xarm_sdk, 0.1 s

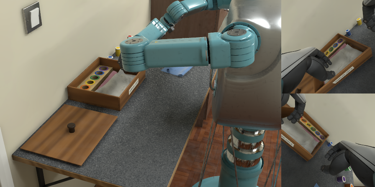R 484 -194 123, 0 0 -100, 100 0 0, 28, tips 15 25 124, 21 68 126, 4 68 125. L 505 -2 122, 1 0 -100, -100 0 -1, 22, tips 15 -28 124, 21 -66 125, 4 -65 125. Base. Camera -9 1256 845, 30 -80 -53, -93 -36 1
right.set_servo_cartesian([483.7, -193.8, 122.7, -179.9, -0.1, 90.0])
right.set_gripper_position(246)
right.move_thumb(15.0, 25.3, 124.2)
right.move_index(20.8, 68.2, 125.6)
right.move_middle(3.9, 68.1, 125.4)
left.set_servo_cartesian([504.9, -2.3, 121.7, -179.3, -0.1, -90.1])
left.set_gripper_position(198)
left.move_thumb(14.9, -28.1, 124.3)
left.move_index(21.2, -65.7, 125.4)
left.move_middle(4.1, -65.3, 125.1)
base.move(0.0, 0.0, 0.0)

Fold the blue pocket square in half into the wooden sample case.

right.set_servo_cartesian([483.8, -193.7, 122.7, -179.8, 0.0, 90.0])
right.set_gripper_position(249)
right.move_thumb(14.9, 24.6, 124.1)
right.move_index(20.8, 68.1, 125.7)
right.move_middle(3.9, 68.6, 125.8)
left.set_servo_cartesian([505.0, -2.4, 122.0, -179.4, -0.1, -90.1])
left.move_thumb(14.8, -27.4, 124.5)
left.move_index(21.6, -65.8, 125.1)
left.move_middle(4.1, -65.4, 125.1)
base.move(-1.2, -3.5, 0.0)
